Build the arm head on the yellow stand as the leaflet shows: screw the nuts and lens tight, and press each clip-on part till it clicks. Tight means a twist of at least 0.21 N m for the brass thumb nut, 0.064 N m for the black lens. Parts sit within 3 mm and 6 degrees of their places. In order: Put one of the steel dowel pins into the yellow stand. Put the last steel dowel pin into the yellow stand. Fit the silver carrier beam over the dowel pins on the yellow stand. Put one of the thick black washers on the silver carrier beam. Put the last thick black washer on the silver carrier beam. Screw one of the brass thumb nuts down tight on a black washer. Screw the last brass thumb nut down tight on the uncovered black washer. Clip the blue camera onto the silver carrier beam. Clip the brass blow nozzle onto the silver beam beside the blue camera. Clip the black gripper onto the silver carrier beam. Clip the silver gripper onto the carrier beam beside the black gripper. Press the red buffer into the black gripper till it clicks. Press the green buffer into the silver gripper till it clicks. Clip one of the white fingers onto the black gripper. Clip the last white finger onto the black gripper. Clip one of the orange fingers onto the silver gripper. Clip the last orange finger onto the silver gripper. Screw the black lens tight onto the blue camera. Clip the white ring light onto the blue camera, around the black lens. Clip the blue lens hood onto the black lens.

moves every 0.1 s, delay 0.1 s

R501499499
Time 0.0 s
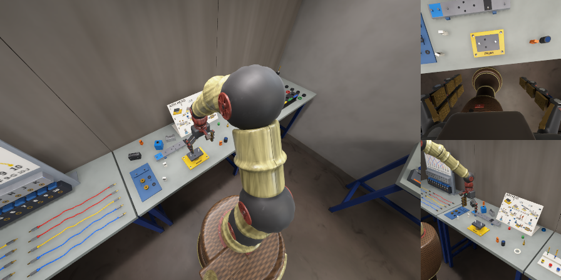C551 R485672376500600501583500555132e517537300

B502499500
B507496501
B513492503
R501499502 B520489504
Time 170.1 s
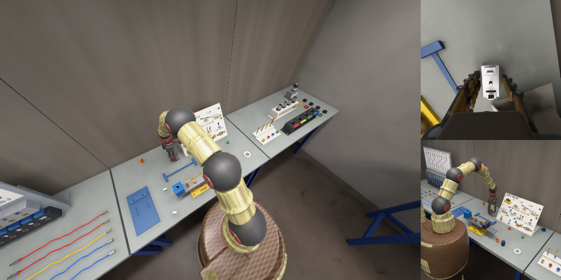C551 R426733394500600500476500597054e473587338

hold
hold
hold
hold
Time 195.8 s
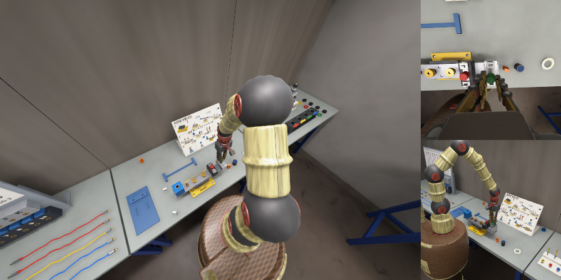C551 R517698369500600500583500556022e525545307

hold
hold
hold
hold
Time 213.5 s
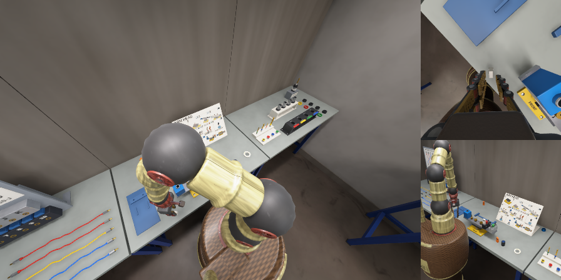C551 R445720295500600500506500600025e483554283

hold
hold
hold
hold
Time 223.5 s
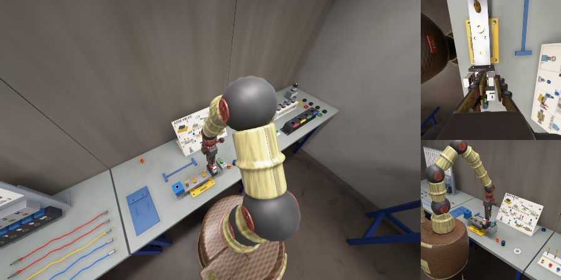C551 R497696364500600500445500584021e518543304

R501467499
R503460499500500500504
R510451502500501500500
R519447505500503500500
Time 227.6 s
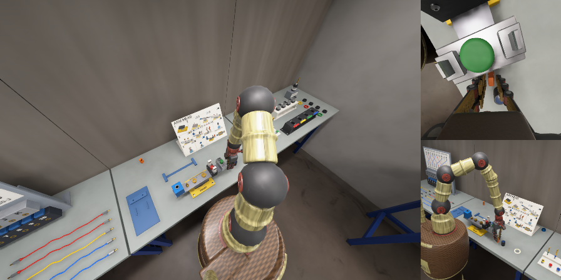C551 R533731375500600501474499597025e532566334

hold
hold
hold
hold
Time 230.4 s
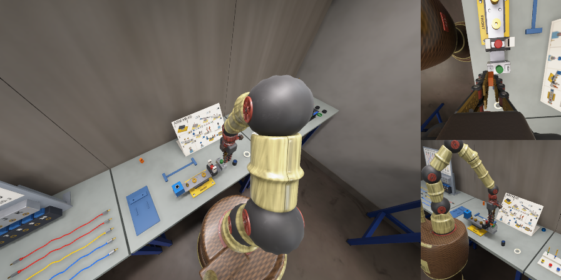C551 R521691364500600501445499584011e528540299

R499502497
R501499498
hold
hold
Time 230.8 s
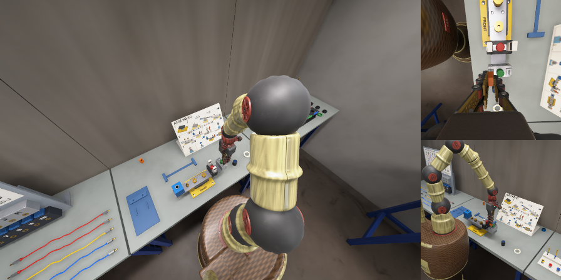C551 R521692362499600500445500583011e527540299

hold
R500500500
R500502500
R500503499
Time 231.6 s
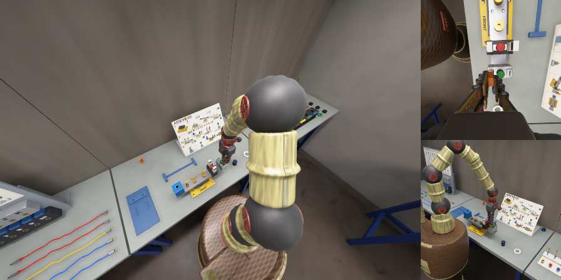C551 R521694363499600500445500583011e527541301

R500504499
R500503499
R500504498
R500504498
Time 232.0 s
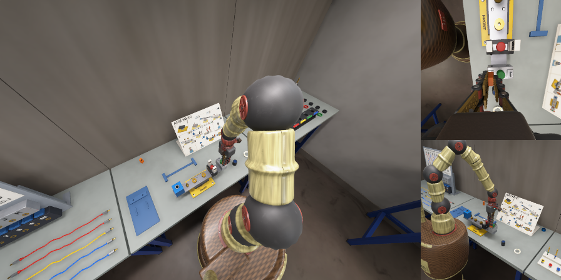C551 R521697363499600500445500583011e527542302

R500504498
R500505498
R500507497
R500508497
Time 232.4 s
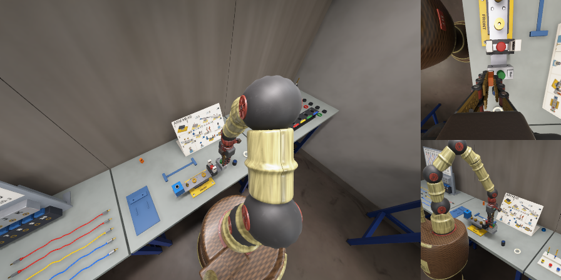C551 R521697363500600501445499583011e527543304

hold
hold
R500503498
R500499498500500500510
hold
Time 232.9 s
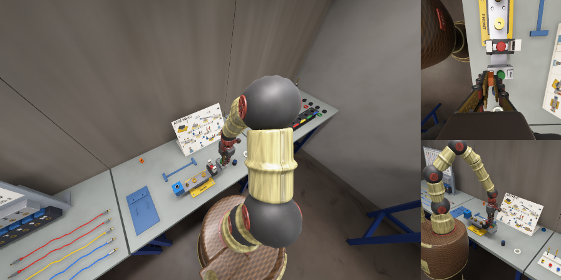C551 R520697363500600500445500583011e526543303

R500498498
hold
hold
hold
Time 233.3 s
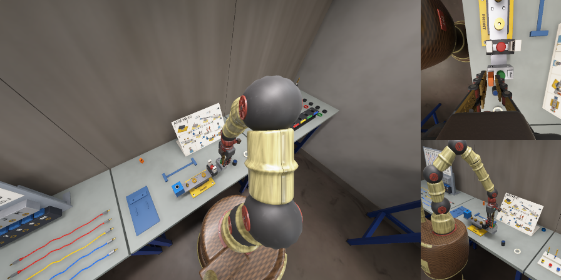C551 R521697363500600500445499583021e527543303

hold
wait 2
R501489499
R500477499
R499463499
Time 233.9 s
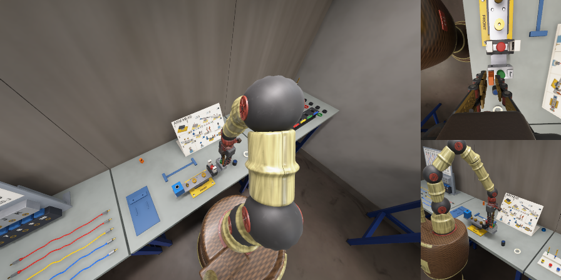C551 R521695363500600501445499583021e527542301

R496455499500500500504
R484449502499498500500
R469448505499497500500
R451458508499495500500
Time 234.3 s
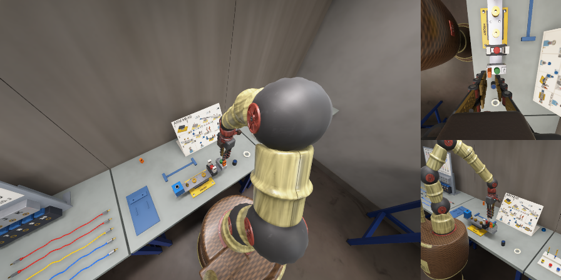C551 R516676364500600501443499582022e527536289

R439473509499494501500
R432486511500492501500
R430495511500491501500
R430498510500490501500
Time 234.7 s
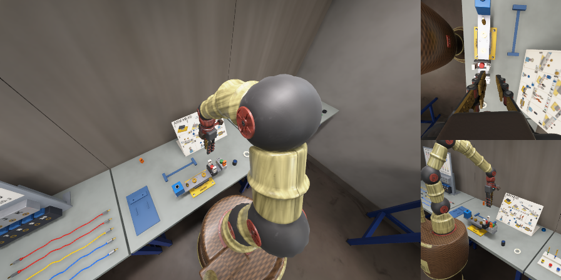C551 R491666367500600501436500577025e523535288

R430499510500489501500
R430499510500488502500
R430499510500488502500
R430499510500488502500
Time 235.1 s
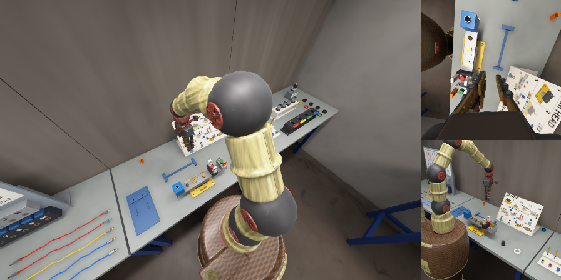C551 R458666372501600500423501564025e508539300

R430499510500488502500
R430499510500488502500
R430499511500488502500
R430499511501488501500
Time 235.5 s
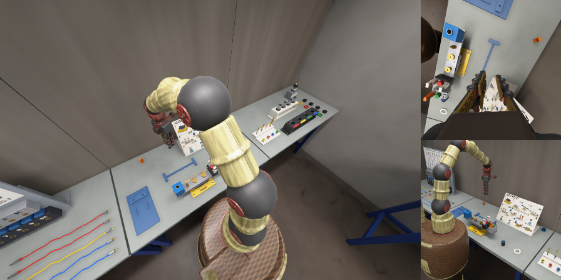C551 R432665376500600500414500551025e496545306

R430500510501488501500
R430499510500488502500
R430499511500489502500
R431502511501490502500
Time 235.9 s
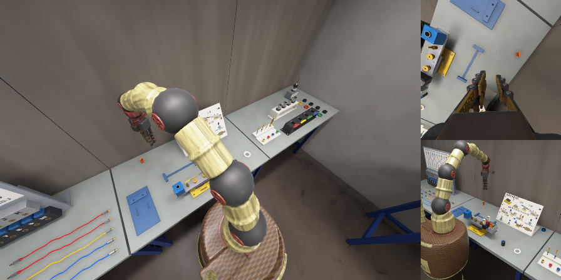C551 R399665381501600500406501534025e474560316

R432507510501492502500
R436518509500493501500
R444531508500494501500
R460549506501496502500
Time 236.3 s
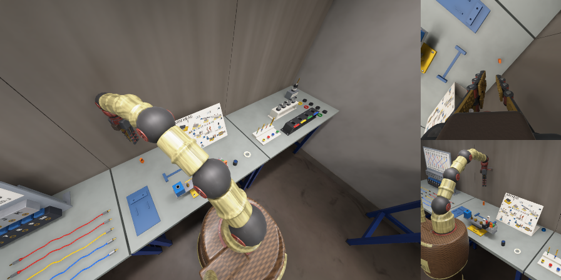C551 R373672385501600500403501524025e456582324

R476560503501498502500
R492567500
R499569499
R502567499
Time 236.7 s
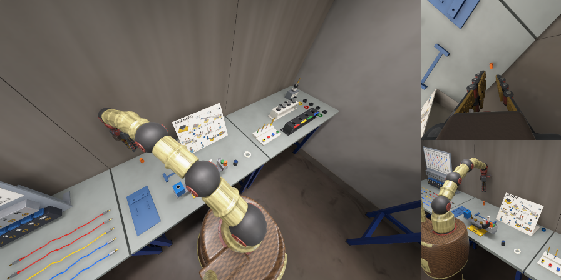C551 R366695386501600500403501522025e450595326

R501562499
R501547499
R501531499
R502513499
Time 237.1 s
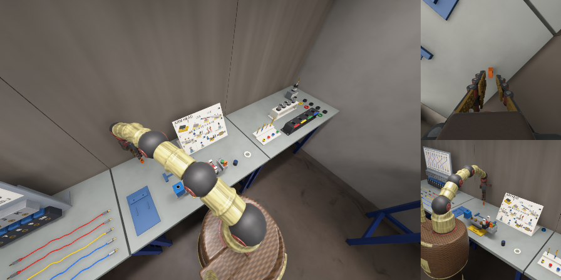C551 R366720385500600500403500522025e446610328

hold
hold
hold
hold
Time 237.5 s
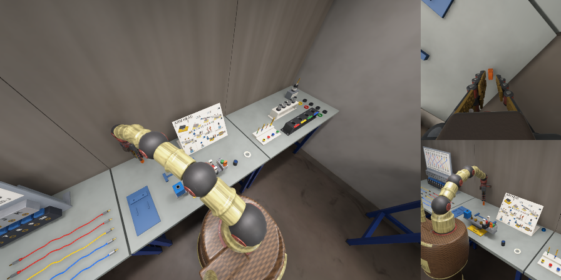C551 R366721386500600500403499522025e446610329

hold
R502498500
R503498500
hold
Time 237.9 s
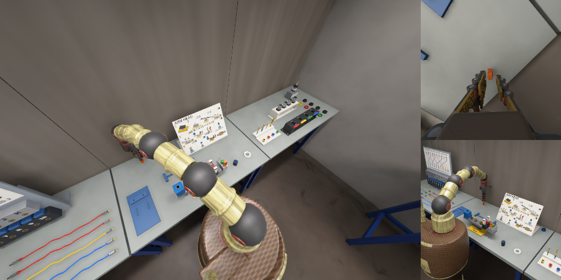C551 R366721386500600500403499522025e446610329

R503498500
hold
hold
R502509499
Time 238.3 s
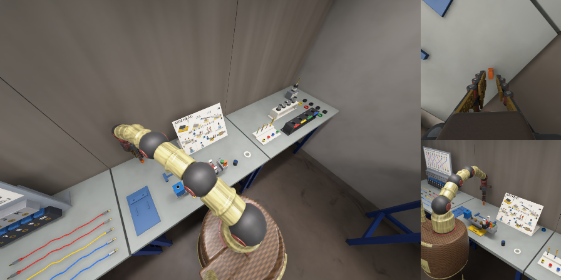C551 R366721386500600500403499522025e446610329

R502519499
R502523499
R501517500
R502508499
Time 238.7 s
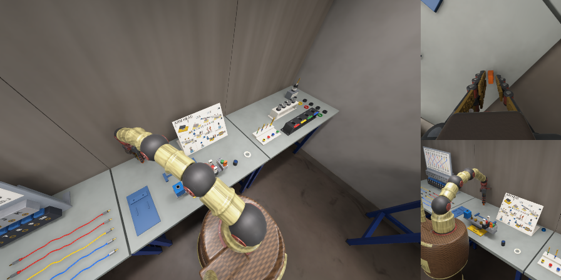C551 R366729386500600500403500522025e445615329

hold
hold
R502497499500499501475
hold
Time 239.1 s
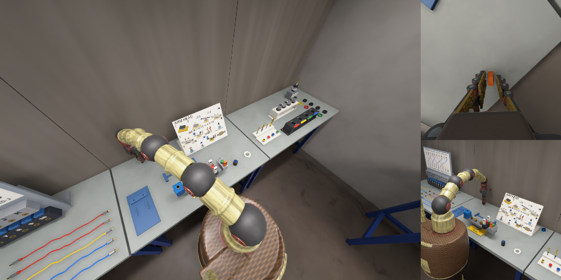C551 R366731386499600500402499522025e445616330

R502498500500500500500
hold
hold
hold
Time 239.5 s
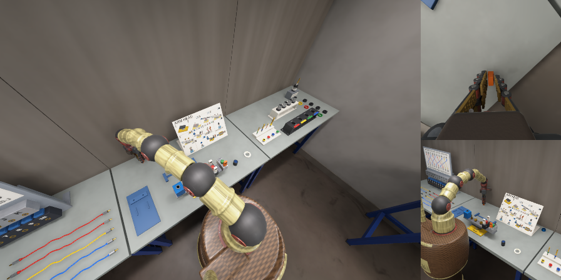C551 R366731386499600500402499522012e445616330

hold
hold
hold
hold
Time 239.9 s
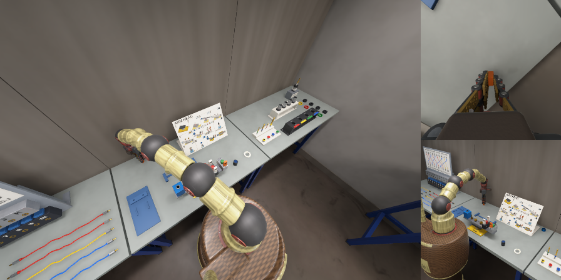C551 R366731386499600500402499522011e445616330

hold
hold
R502497499
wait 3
R504488499
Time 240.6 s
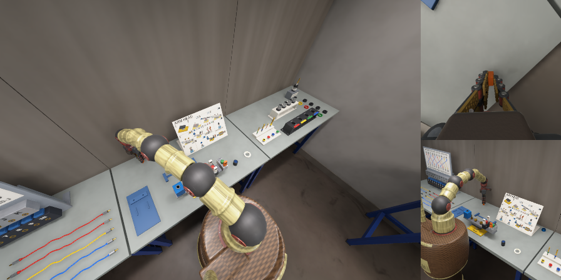C551 R366730386499600500402499522011e445616330

R508476498
R522463498500502500500
R538458496500504500500
R553461495500505500500
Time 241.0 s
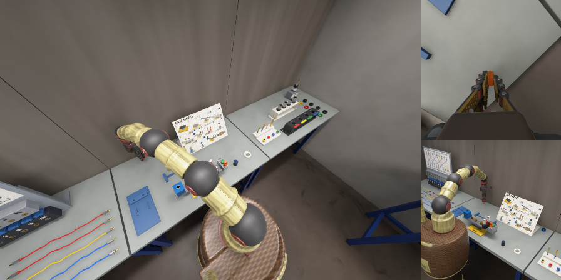C551 R375718385498600501403498525011e452599328

R563468494499507499500
R568477494499508499500
R568481495499509499500
R568483494499510499500
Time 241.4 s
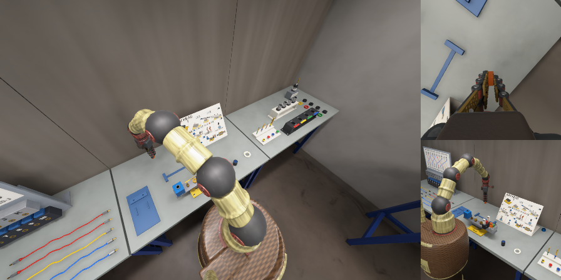C551 R397709383498600501406497533011e462582326

R568482494499511498500
R569482494499512498500
R569482494499512499500
R570483494499512499500
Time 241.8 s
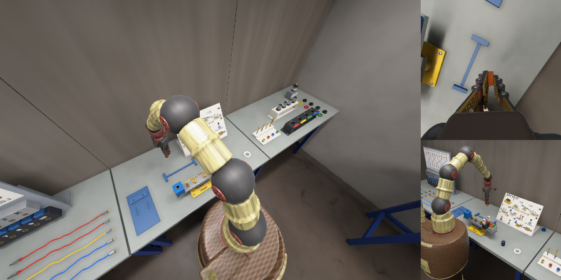C551 R425702381498600501413498548011e479566322

R569482494499513499500
R569482494499513499500
R569482494499512499500
R569483494499512498500
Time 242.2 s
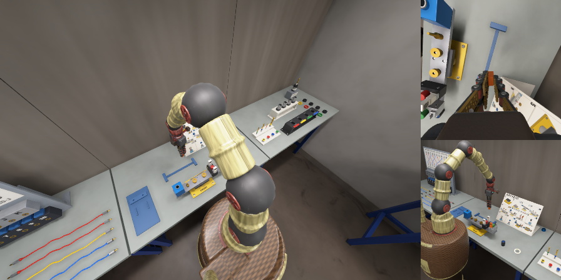C551 R457694379497600501424498565011e500552315

R568483494500512498500
R569483494500511499500
R569483494499510499500
R570485494499510499500
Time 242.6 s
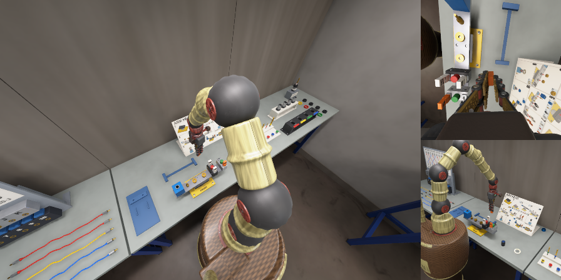C551 R481688377497600501434497575011e511546310

R568489495499509498500
R561498495499507498500
R549507496500505498500
R531515497
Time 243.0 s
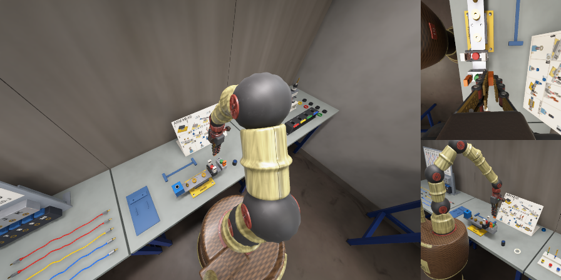C551 R507686375498600500443499582011e522542304

R515517498
R505511499
R501503499
R500498499500500500500
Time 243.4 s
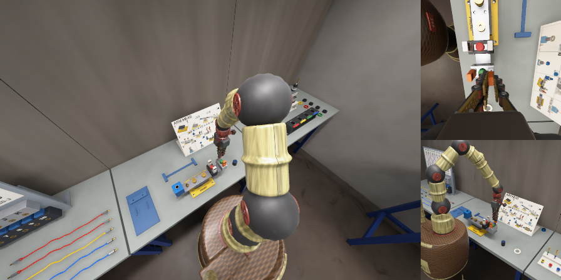C551 R514692375499600500444499583011e525544307

hold
hold
hold
hold
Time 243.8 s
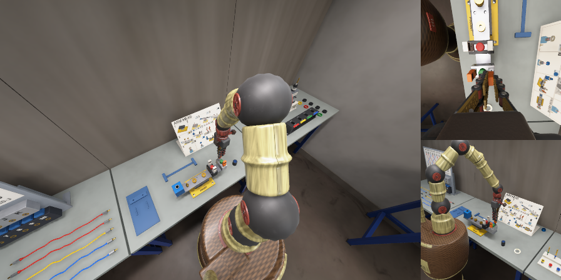C551 R514692375499600500444499583011e524544307

R499499499
R499500499
hold
hold
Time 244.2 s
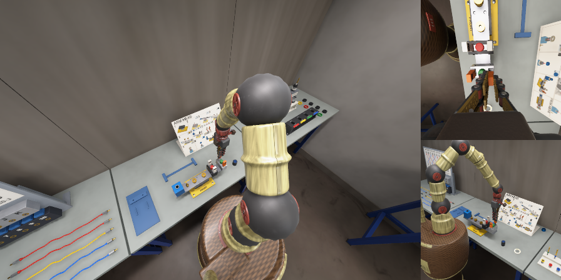C551 R513692375499600500444499583011e524544307

R500498499
hold
R500499499
R500501498
R500503498
R500503499
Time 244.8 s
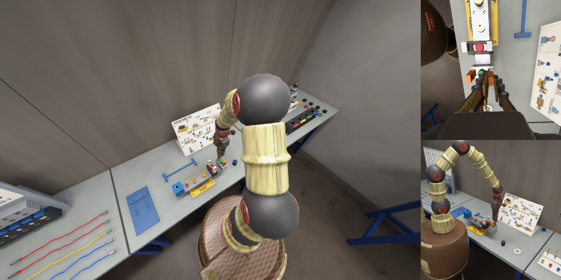C551 R513693375499600500444499583011e524544308

R500503499
R500503499
R500504499
R500503499
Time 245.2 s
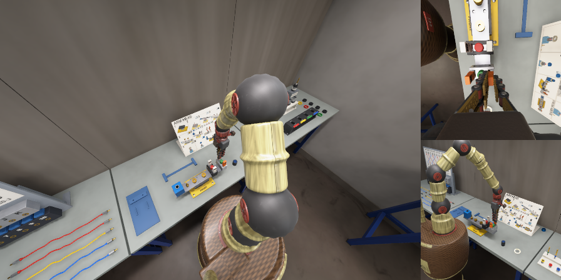C551 R513695375499600500444499583011e524545309

R500503498
R500504498
R501504498
R501504499
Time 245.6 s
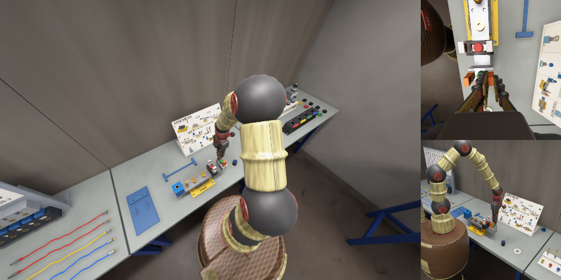C551 R513697375499600500444499583011e524546311

R501505498
R500507498
R500509498
hold
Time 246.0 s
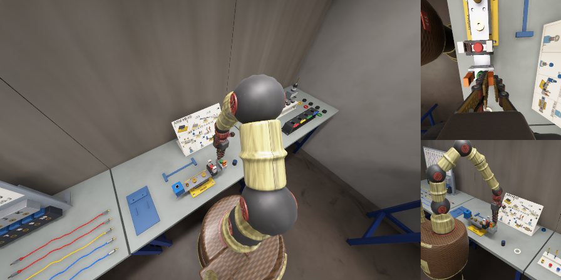C551 R513697376499600501444499583011e523546312

hold
R501504498
R501500499500500501510
R501499499
